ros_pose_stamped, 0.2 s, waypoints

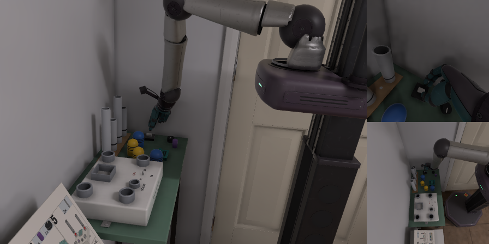R 519 -319 61, 31 3 -95, 9 -100 0, 21, tips 15 29 124, 23 64 125, 6 65 125, -10 40 66, -22 39 60. Base. Camera 295 868 584, 7 -92 -38, -99 -10 8
pose: {position: {x: 0.5186, y: -0.3186, z: 0.0612}, orientation: {x: -0.987, y: -0.043, z: -0.157, w: 0.007}}
gripper: {position: 0.0207}
thumb: {thumb_x: 0.0148, thumb_y: 0.0288, thumb_z: 0.1243}
index: {index_x: 0.0234, index_y: 0.0644, index_z: 0.1251}
middle: {middle_x: 0.0060, middle_y: 0.0646, middle_z: 0.1255}
ring: {ring_x: -0.0101, ring_y: 0.0402, ring_z: 0.0660}
little: {little_x: -0.0217, little_y: 0.0389, little_z: 0.0597}
base: {forward: 0.0000, left: 0.0000, turn_left: 0.000}

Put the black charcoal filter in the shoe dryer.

pose: {position: {x: 0.5245, y: -0.3174, z: 0.0314}, orientation: {x: -0.987, y: -0.043, z: -0.157, w: 0.007}}
gripper: {position: 0.0211}
thumb: {thumb_x: 0.0147, thumb_y: 0.0290, thumb_z: 0.1243}
index: {index_x: 0.0234, index_y: 0.0645, index_z: 0.1251}
middle: {middle_x: 0.0060, middle_y: 0.0651, middle_z: 0.1247}
ring: {ring_x: -0.0101, ring_y: 0.0403, ring_z: 0.0661}
little: {little_x: -0.0215, little_y: 0.0390, little_z: 0.0598}
base: {forward: 0.0001, left: 0.0002, turn_left: 0.000}
